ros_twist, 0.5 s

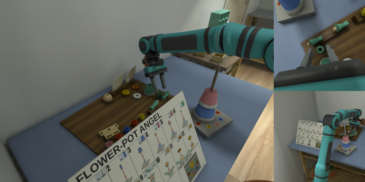R 768 8 74, -48 8 -88, 17 99 0, 43. Base. Camera 309 607 586, 59 -56 -58, -68 -73 1

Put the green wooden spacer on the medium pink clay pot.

twist: {linear: {x: 0.002, y: 0.000, z: -0.062}, angular: {x: 0.00, y: 0.00, z: 0.00}}
gripper: {position: 0.043}
cmd_vel: {linear: {x: 0.000, y: 0.000}, angular: {z: 0.000}}
